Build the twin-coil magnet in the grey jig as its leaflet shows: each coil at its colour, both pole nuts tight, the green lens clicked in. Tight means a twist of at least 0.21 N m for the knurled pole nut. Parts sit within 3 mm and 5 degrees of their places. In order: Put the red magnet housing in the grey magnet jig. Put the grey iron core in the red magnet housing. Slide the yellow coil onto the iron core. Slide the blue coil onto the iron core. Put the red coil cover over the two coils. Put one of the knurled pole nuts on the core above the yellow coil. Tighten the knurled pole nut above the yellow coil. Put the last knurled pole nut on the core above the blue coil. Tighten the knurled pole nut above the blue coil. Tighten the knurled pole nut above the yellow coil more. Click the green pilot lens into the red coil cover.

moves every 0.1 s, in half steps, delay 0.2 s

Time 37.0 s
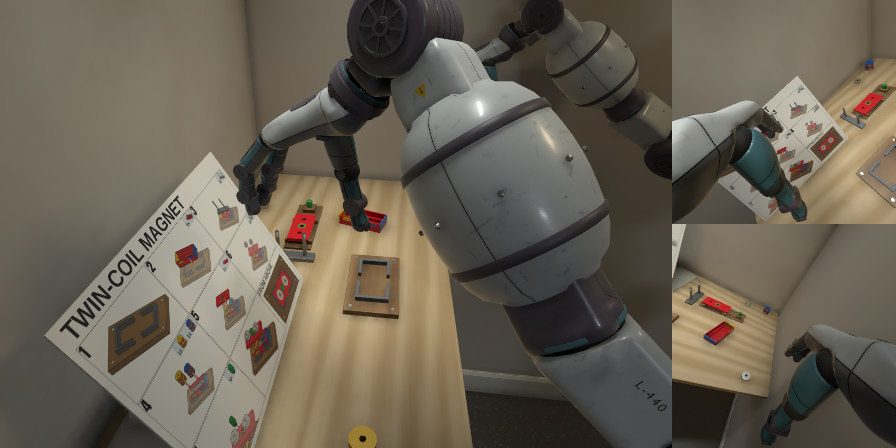C533 R577588512501600500407501538119t521486652i530630654m506630655e692598485 L493574375500600500593500462119t521514652i530370654m506370654e577590298

hold
L509502494t500497501i500503501m500504500
L519506484t500493501i500507501m500507500
L539516467t500490501i500510501m500510500
L560524447500502500500t500489500i500510500m500511500
L580534429500506500500t500490500i500510500m500511500
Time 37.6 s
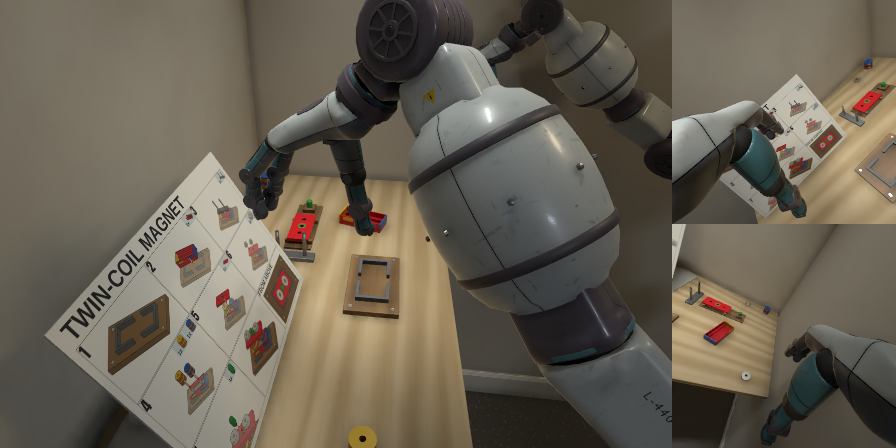C533 R577588512501600500407501538119t521486652i530630654m506630655e692598485 L497576372500600500593500462108t522506653i530378655m506377654e579593295

L596540415500508500500t500490500i500510500m500511500
L603546410499510497500t500490500i500510500m500511500
L603550410499512497500t500494500i500509500m500505500
L602552412499514497500t500495500i500504500m500505500
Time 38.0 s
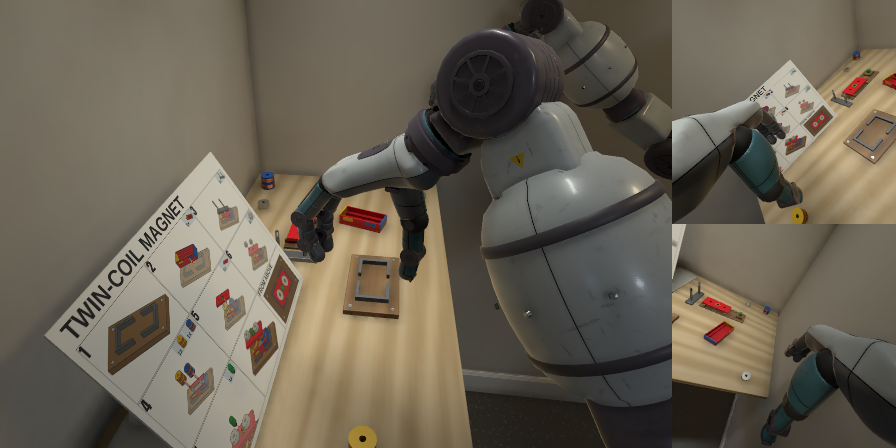C533 R577588512500600500407500538119t521486652i530630654m506630655e692598485 L516584355499600500591501458082t522494653i530391655m506391654e592606277

L602554412498512496500t500501500i500499500m500501500
L601554414498510496500t500492500i500504500m500504500
L597554416499510497500t500499500i500501500m500502500
L587550426499508497500t500496500i500502500
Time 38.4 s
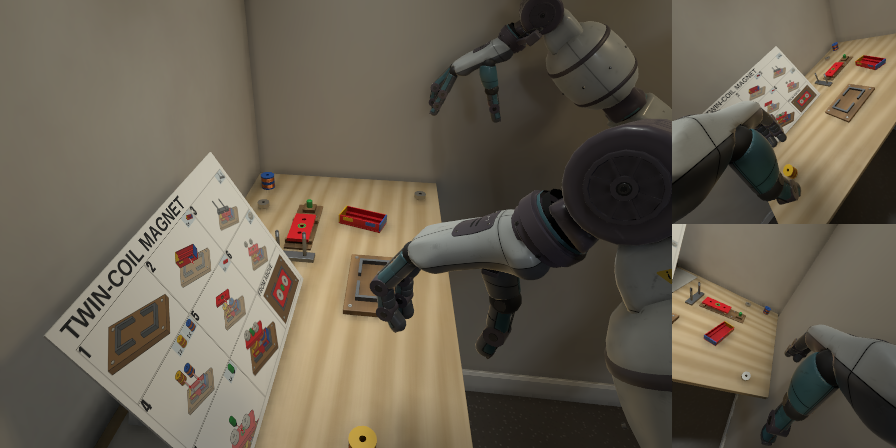C533 R577588512500600500407500538119t521486652i530630654m506630655e692598485 L538595337499600500587501450074t522490653i530395655m506395654e612616256

L572544438t500501500e594518438
L550534456499502497500
L534524471
L517512484
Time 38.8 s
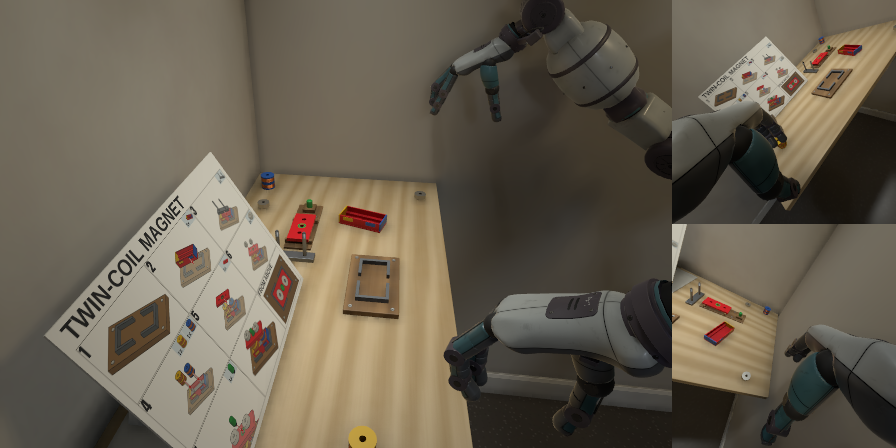C533 R577588512500600500407500538119t521486652i530630654m506630655e692598485 L553604324499600501585501447070t522487653i530397655m506396654e633620242

hold
L501502498
hold
hold
B504502502
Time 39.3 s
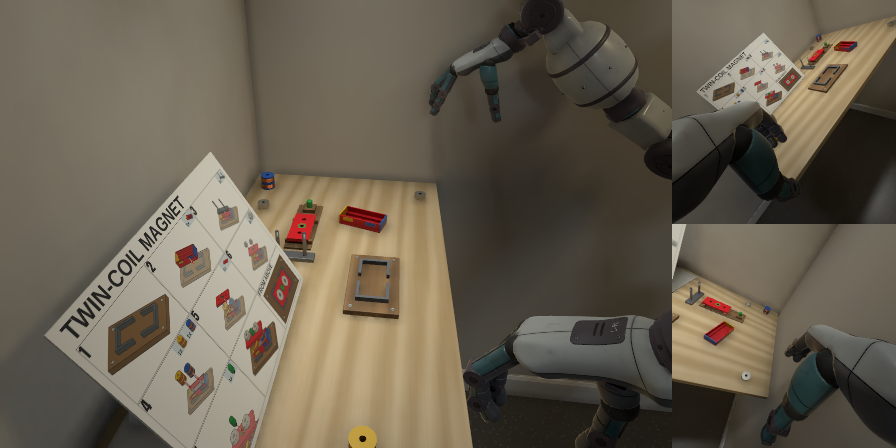C533 R577588512501600500407501538119t521486652i530630654m506630655e692598485 L556605322500600500584500446070t522488653i530397655m506396654e636620239

B513508506
B525516511
B537524516
B546529520
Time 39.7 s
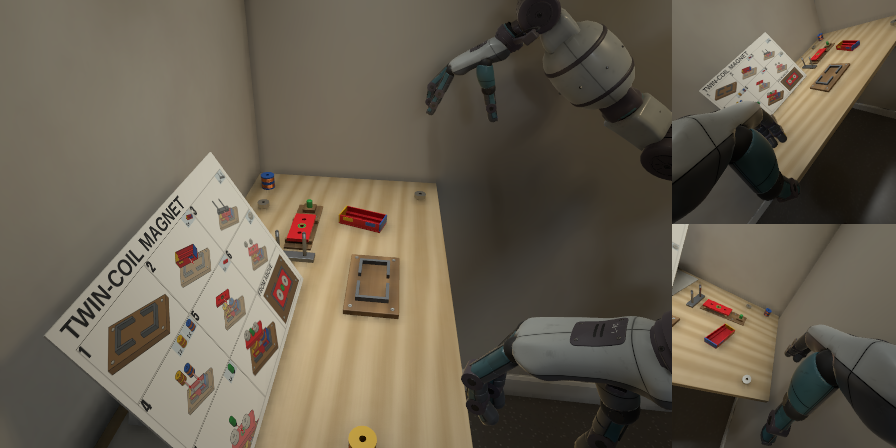C533 R570587509500600500407500536119t521486652i530630654m506630655e684598483 L552604319499600500585501448070t522488653i530397655m506396654e632620237

B551532523
B550532523
B546530521
B539525517
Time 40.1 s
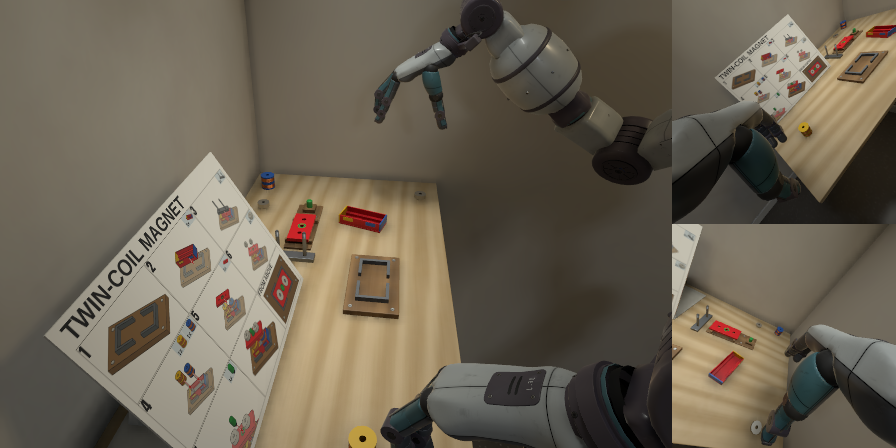C533 R533588495501600500405501530119t521486652i530630654m506630655e651598477 L528606304500600500589500453070t522488653i530397655m506396654e615620228

B529518513
B516510508
hold
hold
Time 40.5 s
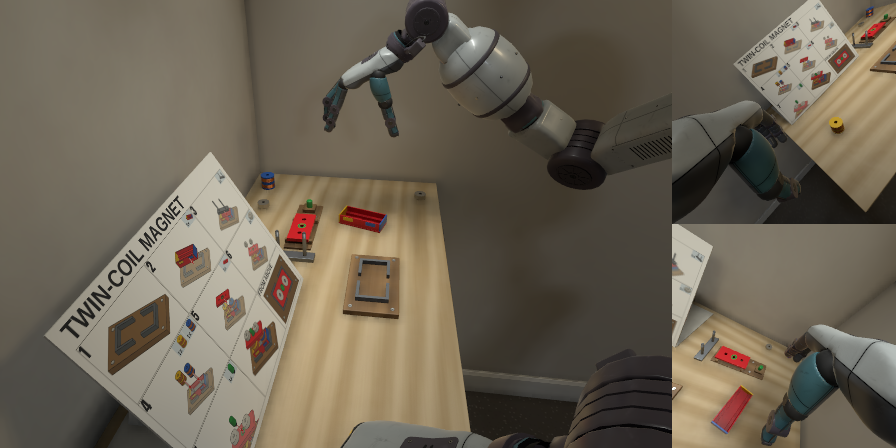C533 R511588485501600500403501526119t521486652i530630654m506630655e631598472 L513606293501600501590499457070t522488653i530397655m506396654e605620222

hold
hold
hold
hold
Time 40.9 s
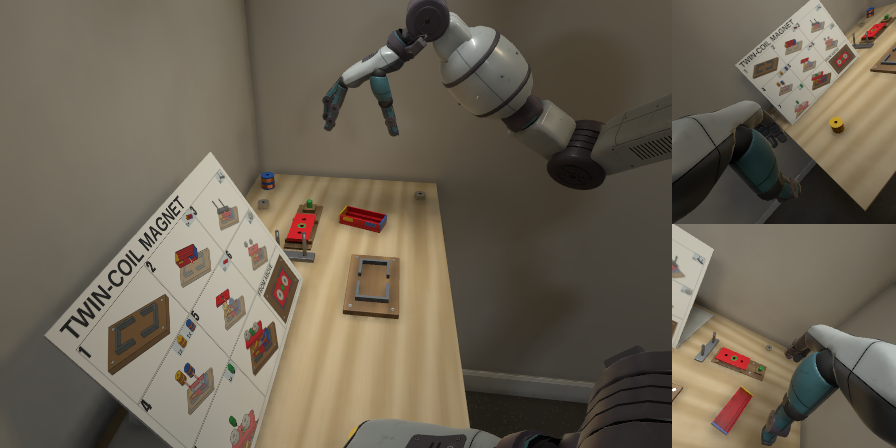C533 R514588486500600500403500526119t521486652i530630654m506630655e631598472 L516605294500600500590500457070t522488653i530397655m506396654e605620222

hold
hold
hold
hold
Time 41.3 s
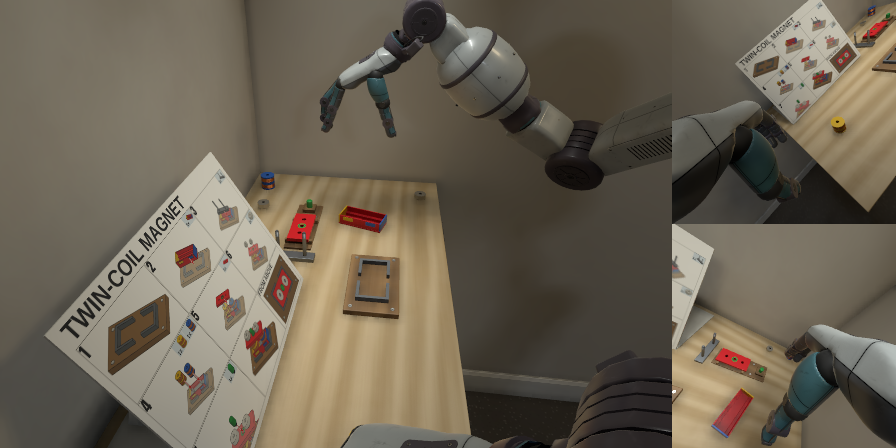C533 R513588485501600500403501526119t521486652i530630654m506630655e631598472 L515605294500600500590500457070t522488653i530397655m506396654e605620222

hold
Lt499502500i499496500m500505499
Lt500510501i497488501m500525488
Lt499519500i494481500m501543466
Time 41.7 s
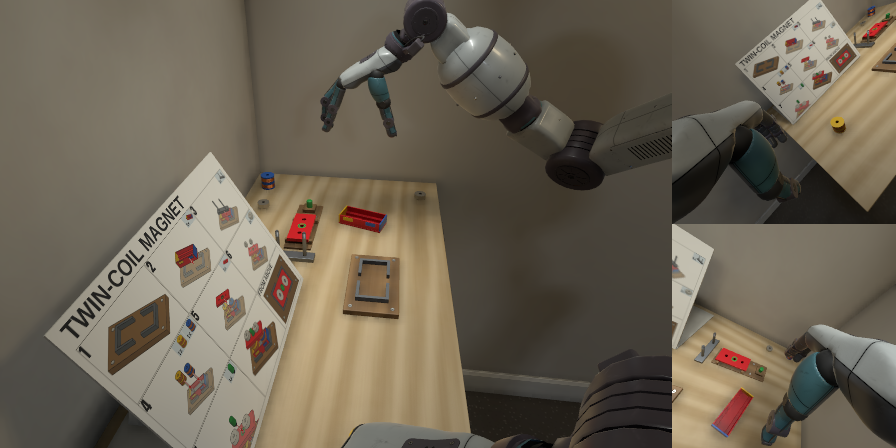C533 R513588485501600500403501526119t521486652i530630654m506630655e631598472 L515605294500600500590500457070t522488653i530396655m506398654e605620222

Lt501519500i494483499m502540447
Lt500516498i495486497
hold
Lm501502492
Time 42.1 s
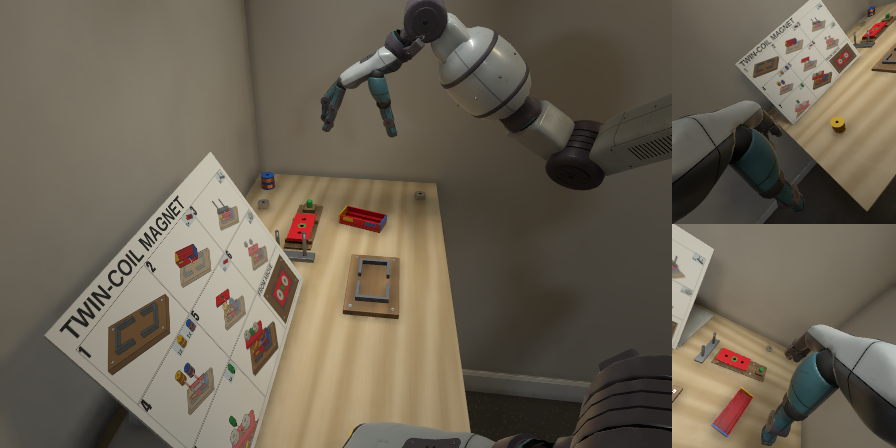C533 R513588485501600500403501526119t521486652i530630654m506630655e631598472 L515605294500600500590500457080t522510653i523374654m508445603e605620222

Lm501500494
hold
hold
hold
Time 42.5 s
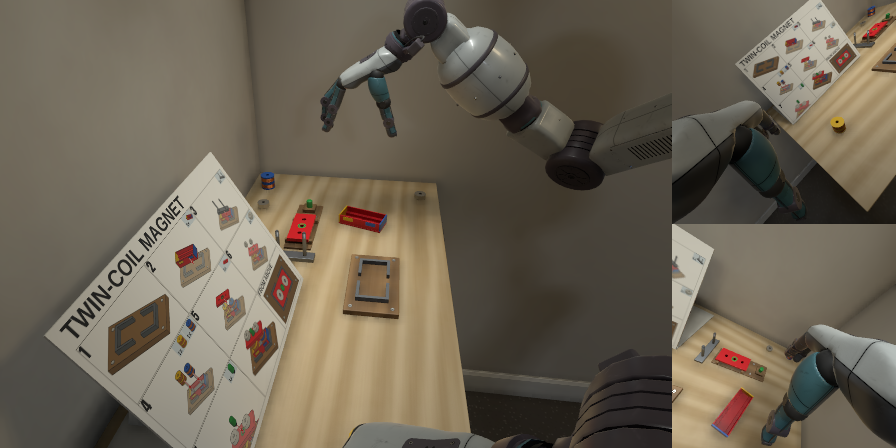C533 R513588485501600500403501526119t521486652i530630654m506630655e631598472 L515605294500600500590500457085t521513652i522371653m509445594e605620222

hold
R514502492 L501500514t500494502i500502501
R532508482500498500500 L499502532t500490501i499506501
R557516467500492500500 L502504559500502500500t500488501i500509501
R579524454500486500500 L502504585500506500500t500489500i500510501
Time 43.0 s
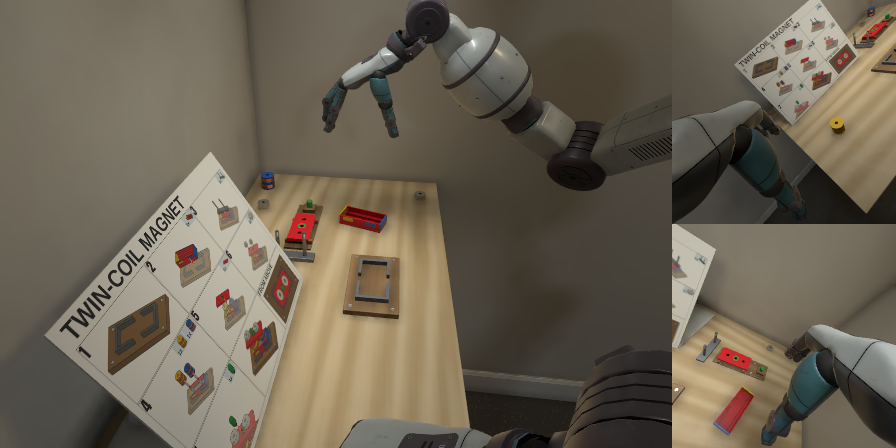C533 R516589483501600500403500526119t521486652i530630654m506630655e634599472 L515606297500600500590500457078t521508653i522374654m509445594e603621223

R602532443500476500500 L503506611500510500500t500490500i500509500
R614540436498468499500 L502506628500514500500t500489500i500510500e446518582
R615544434497466498500e617532480 L503508635500518500500t500489500i500510500e446516589
R611546436497470498500e613530472 L502508637500522500500t500489500i500510500e449512588
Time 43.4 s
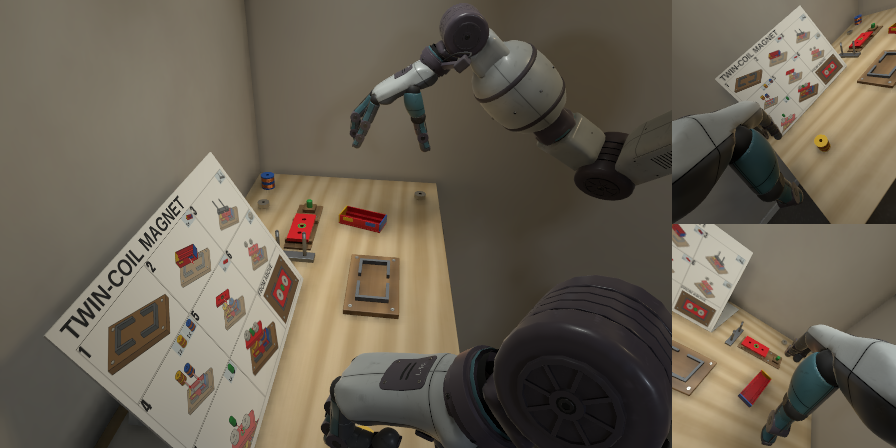C533 R536595472500600501400500510119t521486652i530630654m506630655e655605471 L515607319501600500587499451057t521494653i521388655m509445593e593623237

R594542445497478498500e597526470 L501508634502524501500t500497500i500505500
R574536456497486498500 L501508634502526501500t500498500i500505500
R551526470 L501508634502528501500t500502500i500501500
R532518482499498497500 L500510635502530501500t500493500i500508500m500500498
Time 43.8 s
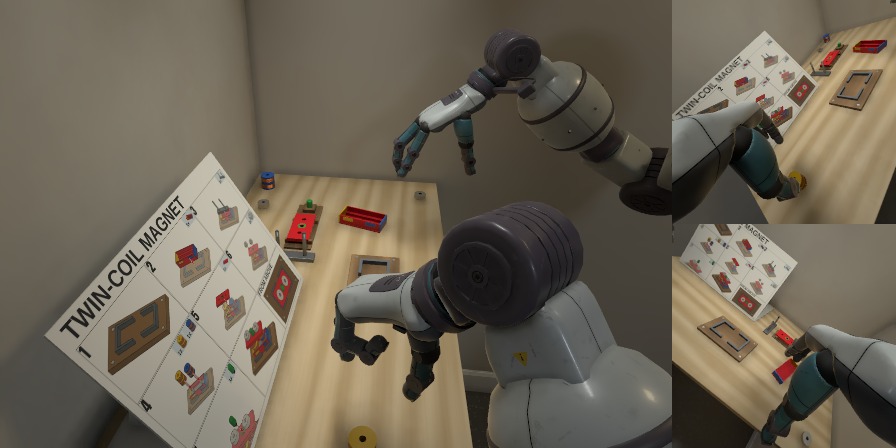C533 R556603460500600500400500493119t521486652i530630654m506630655e676611465 L516609347501600499578499437045t521486653i522397655m509445593e582625255

R514510492 L500510635502532501500t500500499i500501500m500500499
R504504498 L500510635502534501500i500501500
L502508637503536499500t500501500i500499500e455478578
L502510637503536499500t500499500i500501500e435458557
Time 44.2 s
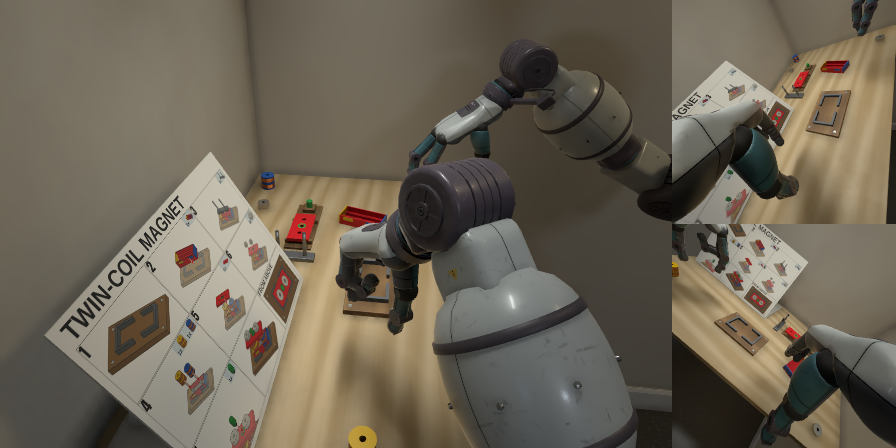C533 R560606458501600500400501492119t521486652i530630654m506630655e681612463 L516611376500600499561499421041t522485653i522400655m509445592e572622274

L501510634503538499500e418440539
L502512632504538500500t500499500e413426539
L501512634505538499500e435438561
L499512633505540499500
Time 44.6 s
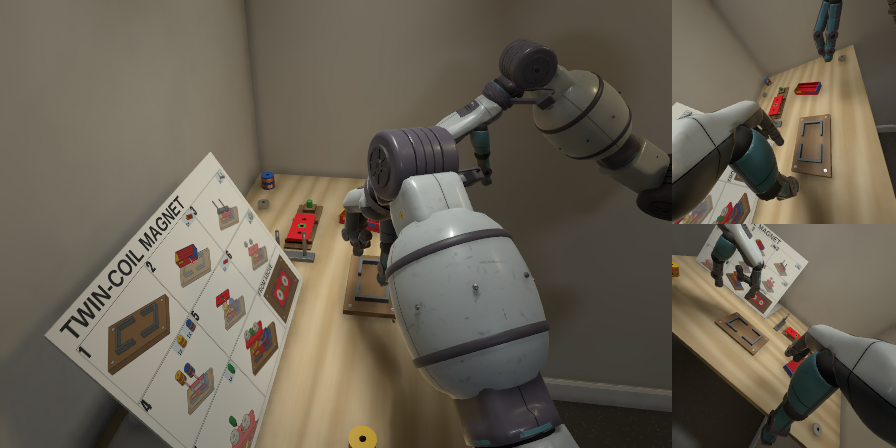C533 R560606458501600500400501492119t521486652i530630654m506630655e680612463 L516613405500600498537498407040t522484653i521401655m509445592e556610286

L503514635504542498500
L502514637503542499500
L502514637504544500500e483440613
L503516635504544500500e466410603
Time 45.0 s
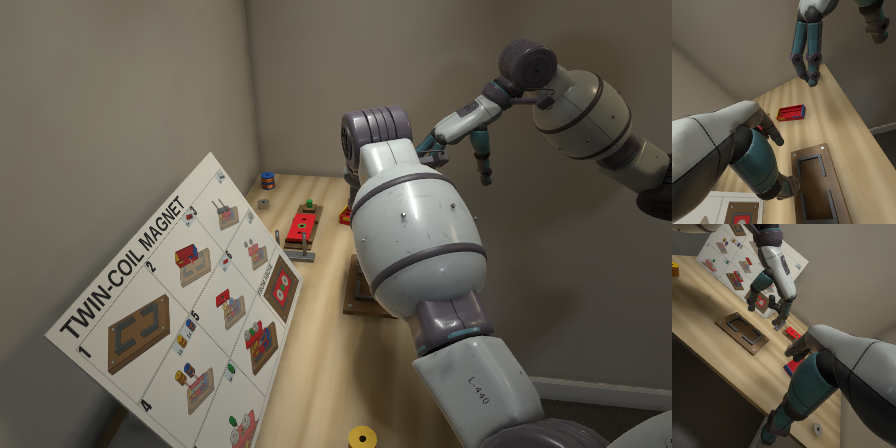C533 R560606458501600500400501492119t521486652i530630654m506630655e680612463 L517616433500600498508498400040t522484653i522401655m509445592e549599308

L500518631504544500500e458384601
L499522626503542499500e471376611
L498524608504536498500e497394613
L497522590505528499500e521416608
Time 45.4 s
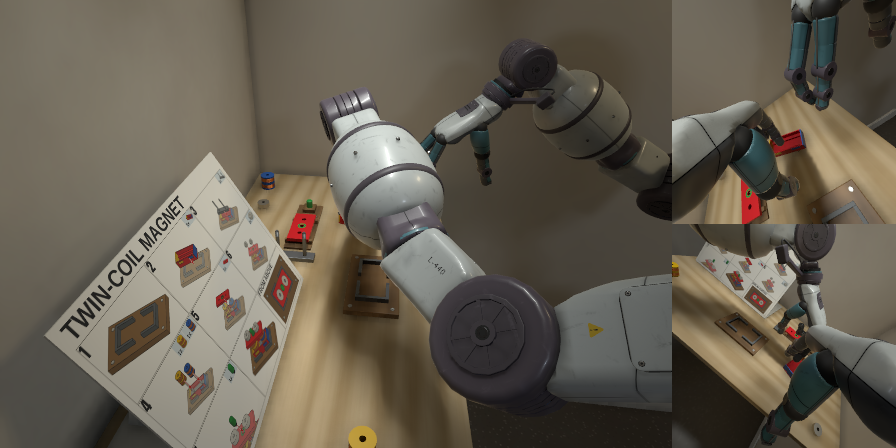C533 R560606458501600500400501492119t521486652i530630654m506630655e680612463 L517620461500600498475498403040t522483653i522401655m509445592e542576332

L499522560504520500500e526442581
L502524536504512500500e522464553
L499522513e510486522
L497512505e501494505
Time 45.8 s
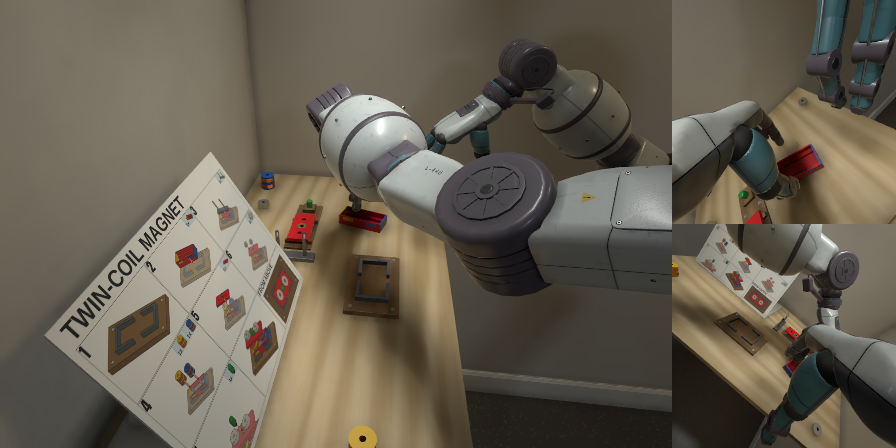C533 R560606458501600500400501492119t521486652i530630654m506630655e681612463 L517626475500600499460499409040t522483653i522401655m509445592e547562351

L497506501502500501500
hold
hold
hold
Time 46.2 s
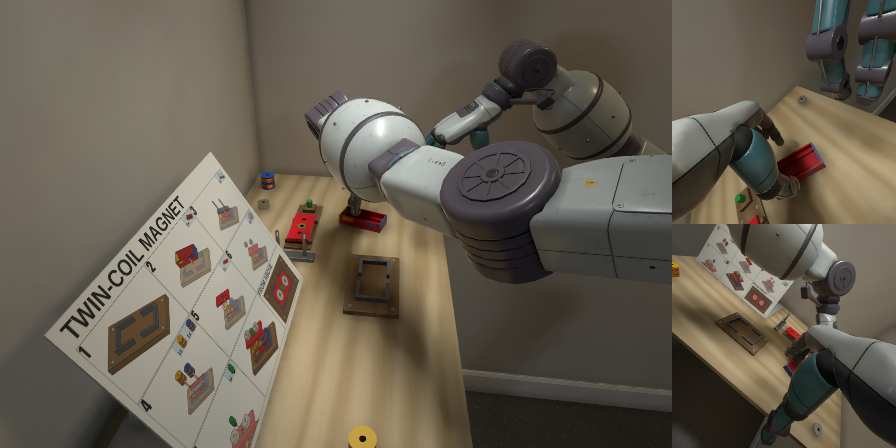C533 R560606458501600500400501492119t521486652i530630654m506630655e681612463 L517627476500600500459500409040t522483653i522401655m509445592e547562351

L501510498
L500518500e501500503
L502526501e500496504
L502528501500498500500e500492504
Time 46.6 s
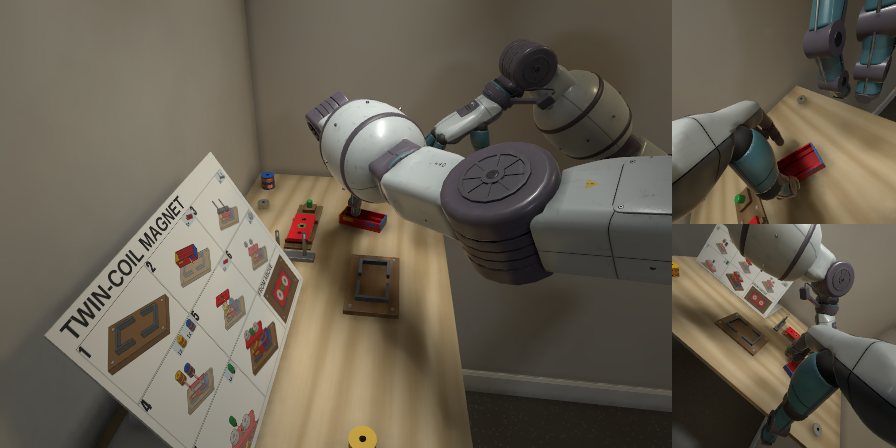C533 R560606458501600500400501492119t521486652i530630654m506630655e681612463 L517629476500600500459500409040t522483653i522401655m509445592e547562352

L503528499e502496504
L500524500e504500505
L500520500
L500514500t500499500i500502500
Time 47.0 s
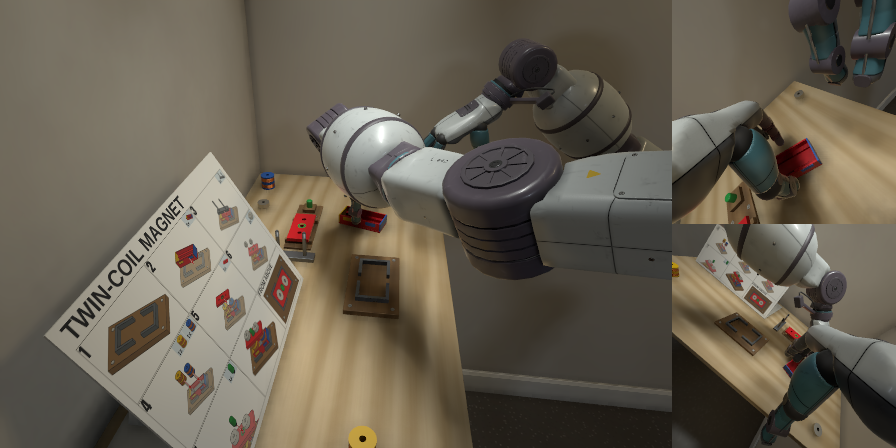C533 R560606458501600500400501492119t521486652i530630654m506630655e681612463 L517635476500600500460500408040t522483653i522401655m509445592e548561353

L500506500t500498500
L500504500t500490499i501510499m500500498
Lt500498500i500502500m500500501
Lt500493500i500507500m500501500
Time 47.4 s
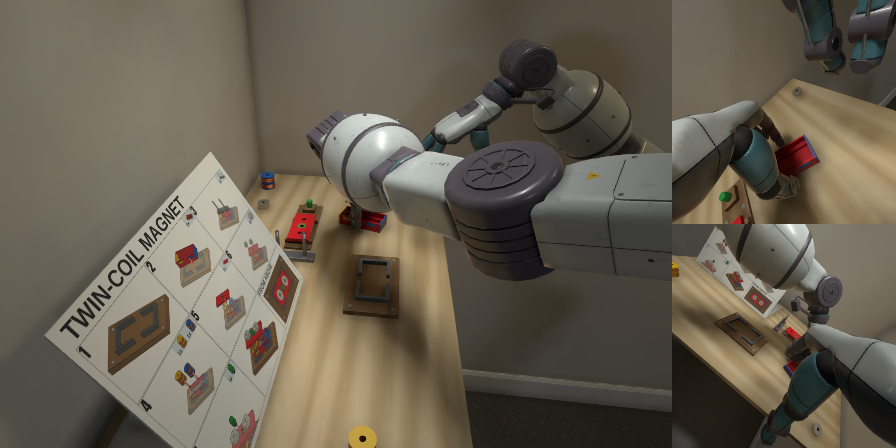C533 R560606458501600500400501492119t521486652i530630654m506630655e681612463 L517637476500600500460500408035t522480653i522405654m509445592e548562353

Lt499503501i499496501m500500501
Lt500502500i500497500
hold
Lt500498500i500504500
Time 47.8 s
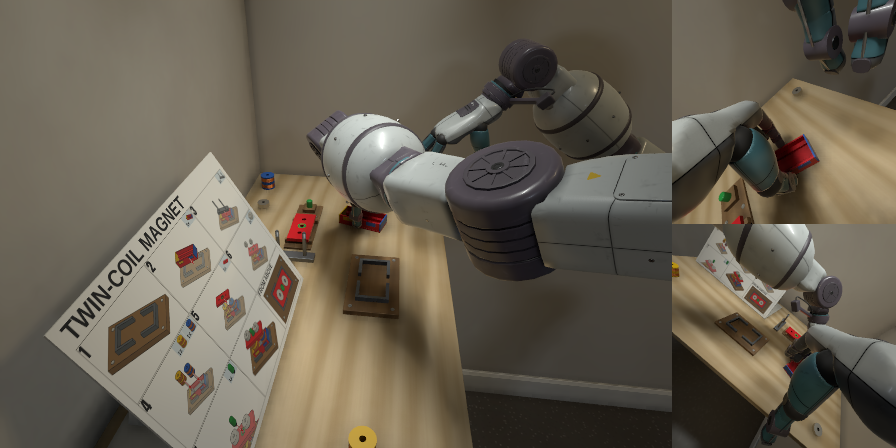C533 R560606458501600500400501492119t521486652i530630654m506630655e681612463 L517637476500600500460500408033t521479653i521405655m509446592e548562353

Lt500495500i500505500
Li500505500
Lt500496500i501506500
Lt500501500i500502500
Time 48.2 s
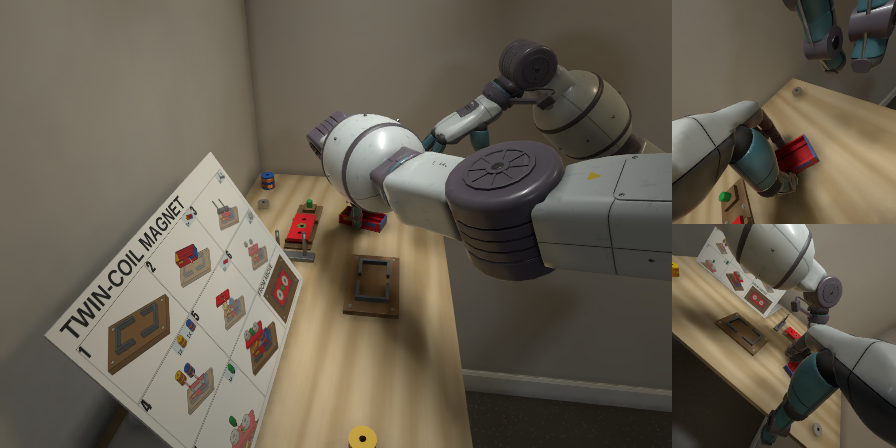C533 R560606458501600500400501492119t521486652i530630654m506630655e681612463 L517637476500600500460500408028t521476653i522409655m509445593e548562353

Lt500494499i501507499m500500499
Lt501486497i502514497m500501496
Lt502479496i503519496
Lm500500496
Lt502480496i503520495m500500496
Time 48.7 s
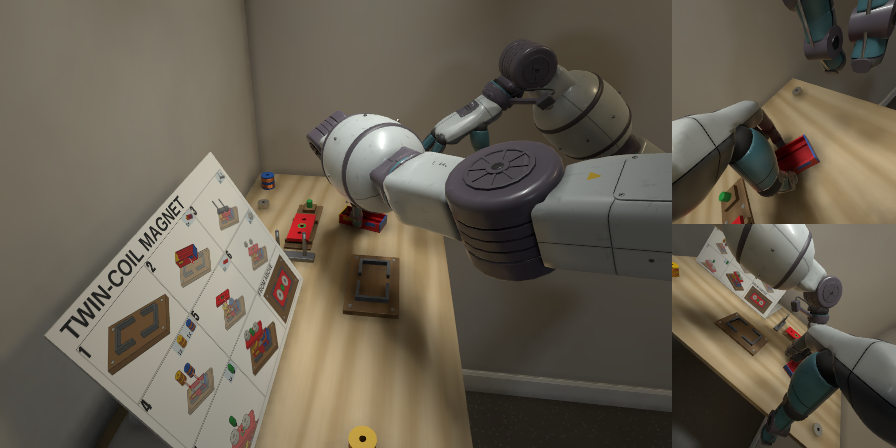C533 R560606458501600500400501492119t521486652i530630654m506630655e681612463 L517637476500600500460500408025t522474653i522411655m509446589e548562353

Lm500500496
Lm500500496
hold
Li502519496m500500496
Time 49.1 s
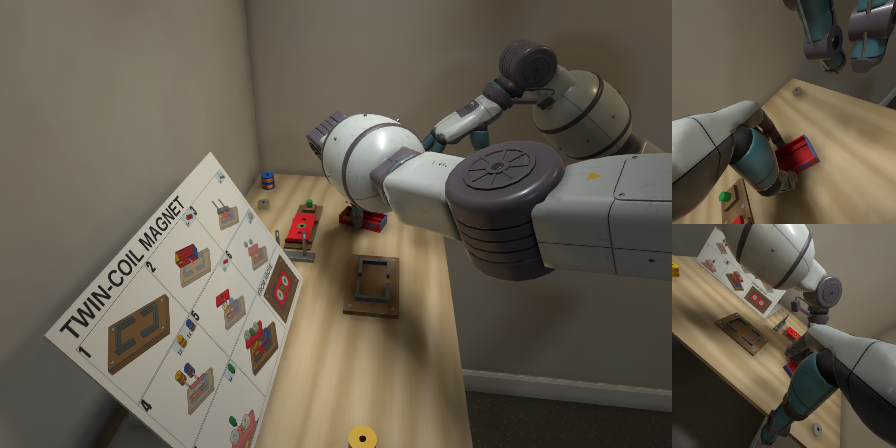C533 R560606458501600500400501492119t521486652i530630654m506630655e681612463 L517637476500600500460500408025t522474653i523412654m509446585e548562353

L500490500
L499476497500498500500m500500497
L499460483498484499500m500499498
L501454463498468496500
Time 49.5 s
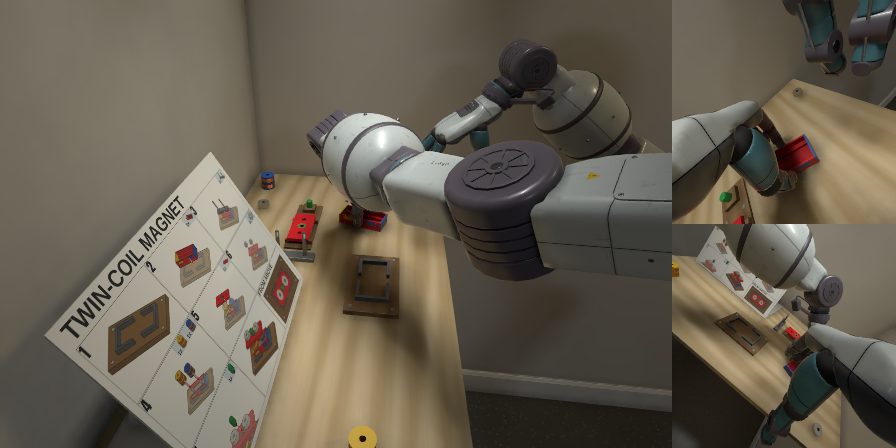C533 R560606458501600500400501492119t521486652i530630654m506630655e681612463 L517634476500600500460500408025t522474653i522411655m509446581e547561352

L501460444499454495500
L503470437500446493500
L505482433500442493500e450502393
L506486436500440493500e467518403
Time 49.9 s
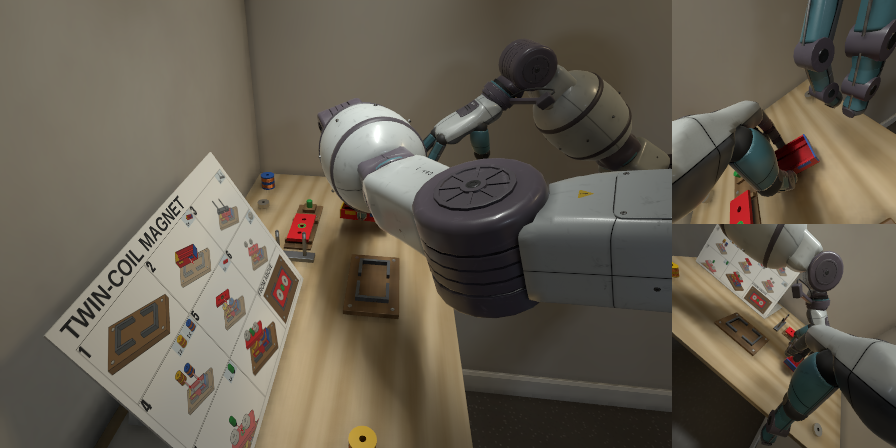C533 R560606458501600500400501492119t521486652i530630654m506630655e681612463 L518627466503600499490499400025t522474653i522411655m509445579e533559331

L504488435498438492500e476518416
L502488431497434493500
L502492427497432493500
L504498423495428492500
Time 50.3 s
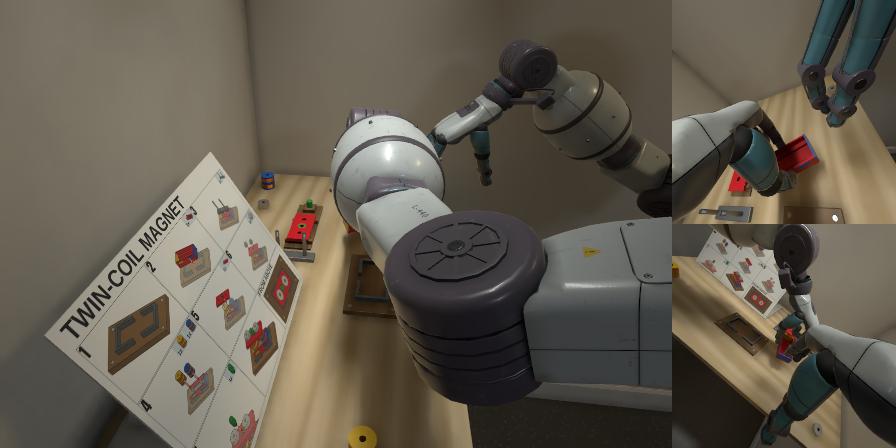C533 R560606458501600500400501492119t521486652i530630654m506630655e681612463 L519624452507600500536498407025t522474653i522412655m509445579e527561312

L504500420492424493500
L503500418492422493500e501518463
L503504418492422493500e503518472
L504508423491428495500e505520484
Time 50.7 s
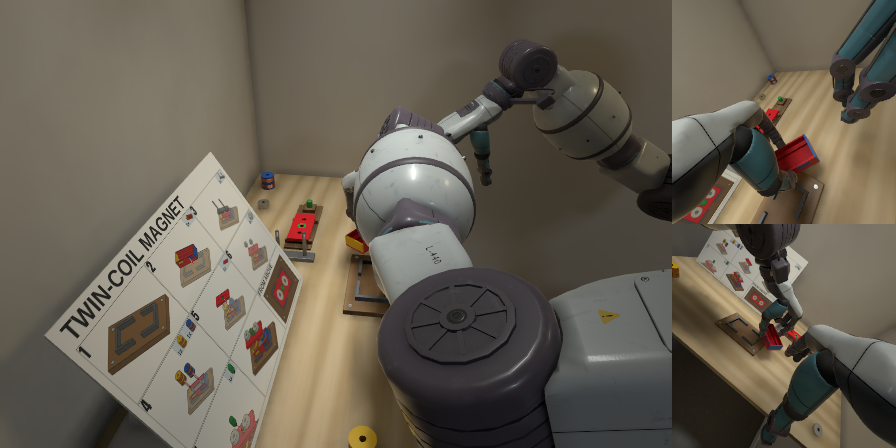C533 R560606458501600500400501492119t521486652i530630654m506630655e681612463 L520623435512599503579493439025t522474653i522412655m509445579e527566300

L504514432490436497500e509522494
L503518448490450497500e509520501
L501522468492468498500
L502526485494484499500
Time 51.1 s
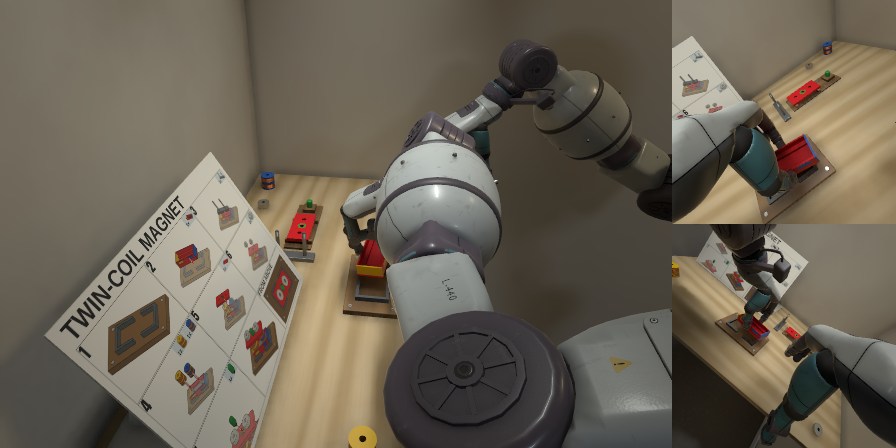C533 R560606458501600500400501492119t521486652i530630654m506630655e681612463 L520625420513599506598489481025t522474653i522412655m509445579e528571296

L501520494
L500510500
hold
hold
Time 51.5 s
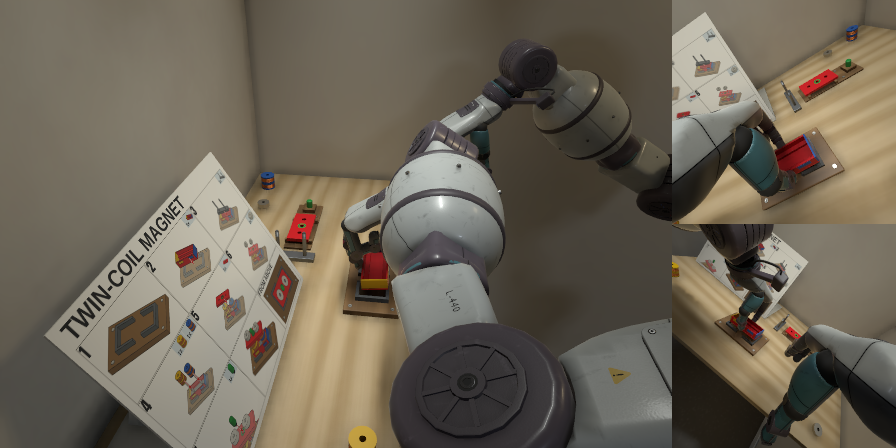C533 R560606458501600500400501492119t521486652i530630654m506630655e681612463 L520629418513599505599488488025t522474653i522412655m509445579e529573297

hold
hold
L498502499502500501500
L498504499
L498506499
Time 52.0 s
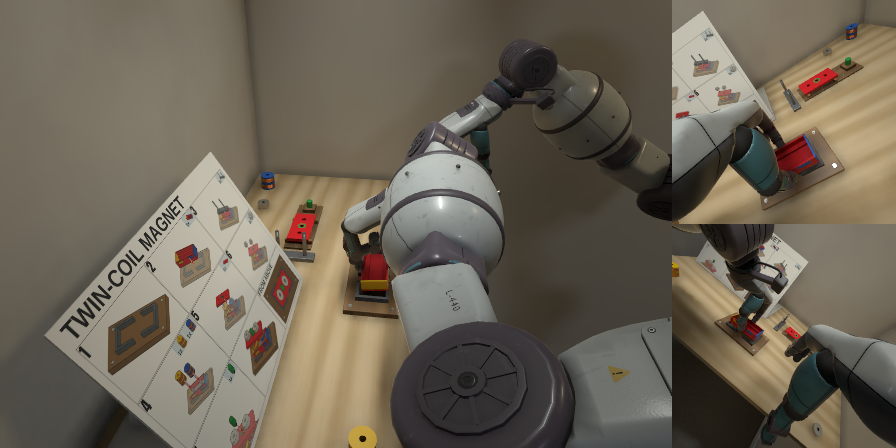C533 R560606458501600500400501492119t521486652i530630654m506630655e681612463 L520629418512599505599488488025t522474653i522412655m509445579e529573297

L498506499
L500508500
L500508500
L498508499
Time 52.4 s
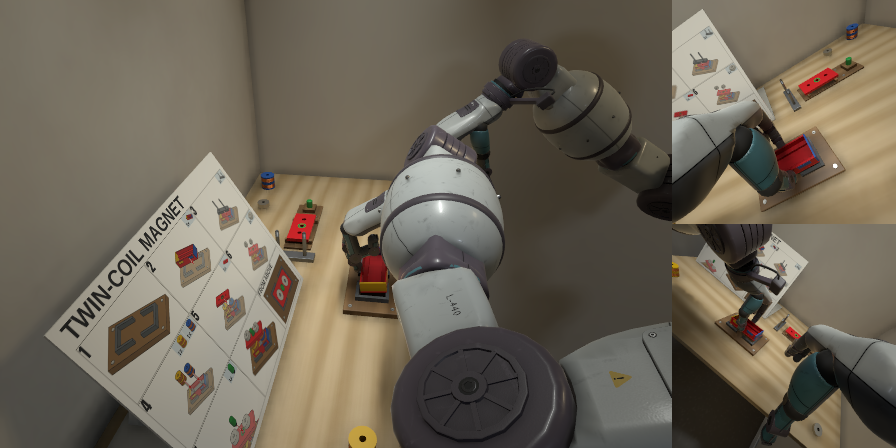C533 R560606458501600500400501492119t521486652i530630654m506630655e681612463 L520630418512599505599488488025t522474653i522412655m509445579e530574296

L497504498
L496502495
L494500494502500501500
L496502495501500503500
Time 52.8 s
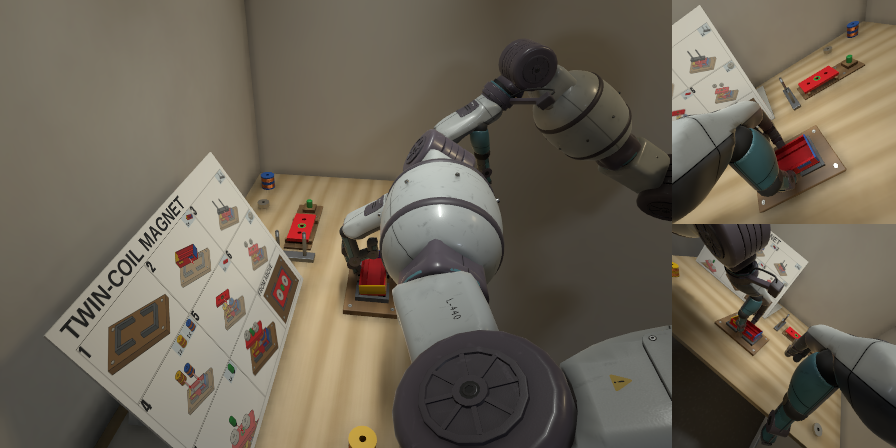C533 R560606458501600500400501492119t521486652i530630654m506630655e681612463 L519631418512599505599488488025t522474653i522412655m509445579e530574296

L498504496499500506500
L500504500498500508500
L502504501497500510500
L502504501496500511500
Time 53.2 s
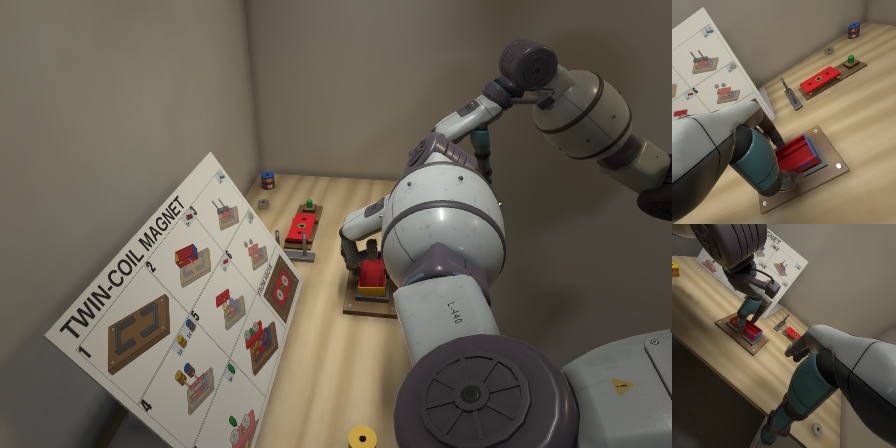C533 R560606458501600500400501492119t521486652i530630654m506630655e681612463 L519632417509599505599492488025t522474653i522412655m509445579e530575296

L502506501497500510500
L503506502498500508500
L503504502e498494508
L502502504
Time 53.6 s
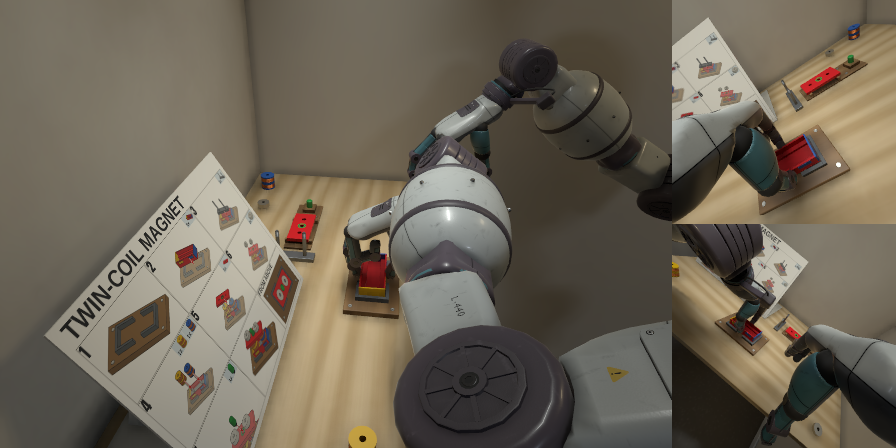C533 R560606458501600500400501492119t521486652i530630654m506630655e681612463 L520633417502600502599498488025t522474653i522412655m509445579e530575298

hold
hold
hold
hold
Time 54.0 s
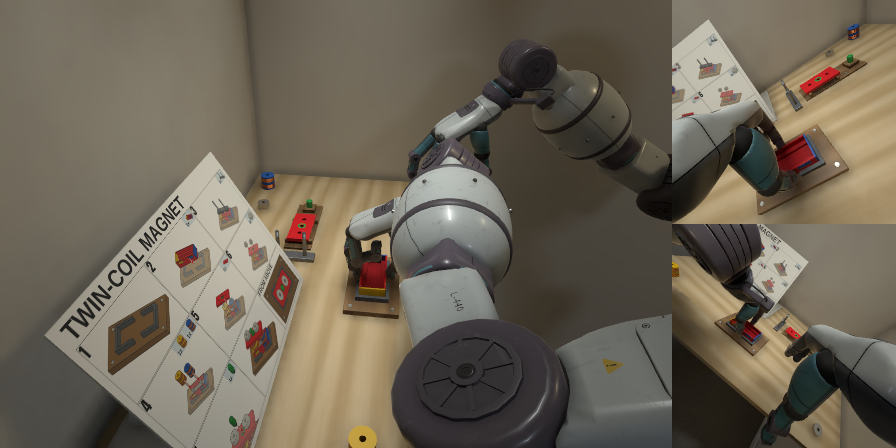C533 R560606458501600500400501492119t521486652i530630654m506630655e680612463 L520633418501600502599499488025t522474653i522412655m509445579e530574298

L500502500
L500504500
L500506500
Lt501485497i502515497
Lt500495499i501505499
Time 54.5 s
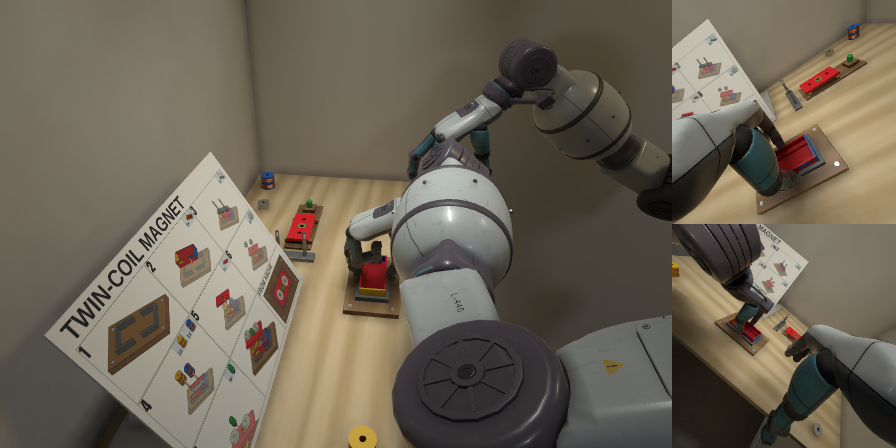C533 R560606458501600500400501492119t521486652i530630654m506630655e681612463 L520634418501600502599499488025t522474653i522412655m509445579e530574298

Lt500501500i500499500
hold
Lt500501500i500499500
hold
Lt500502500i499497500
Lt500507500i499492500m500501504
Lm500500507
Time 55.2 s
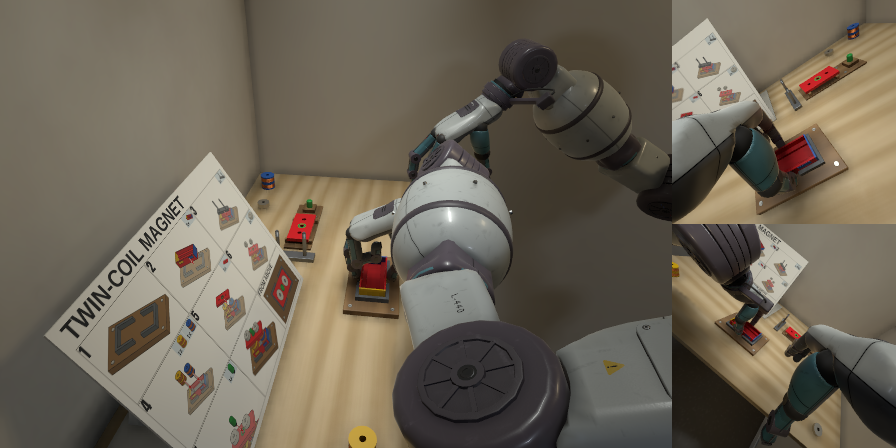C533 R560606458501600500400501492119t521486652i530630654m506630655e681612463 L520634418501600502599499488029t522477653i522409655m509445579e530574298

Lt500504500i500496500m500500507
Lt499500500m500500508
Lm500500507
Lt500499500
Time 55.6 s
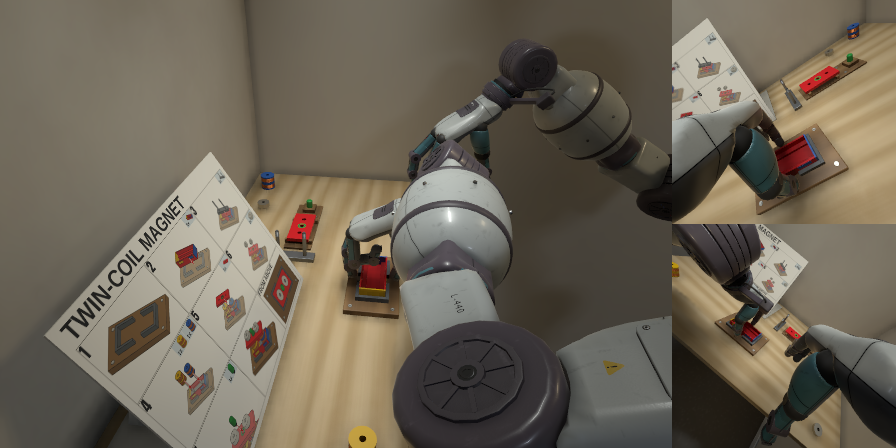C533 R560606458501600500400501492119t521486652i530630654m506630655e681612463 L520634418501600502599499488038t522483653i521402655m509445588e530574298

L500498500
L500494500
L500486500
L500478500
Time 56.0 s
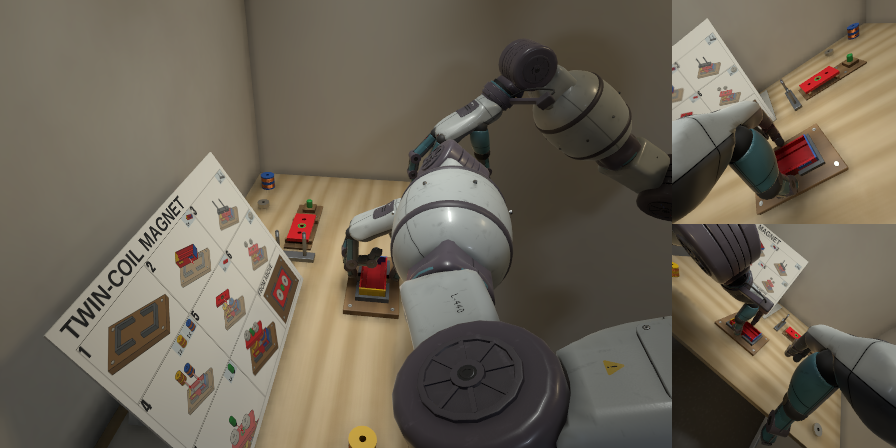C533 R560606458501600500400501492119t521486652i530630654m506630655e681612463 L520633418501600502599499488037t521482653i521402655m509445592e530574298

L500468500
L500464500
L500466500e492480502
L501472498
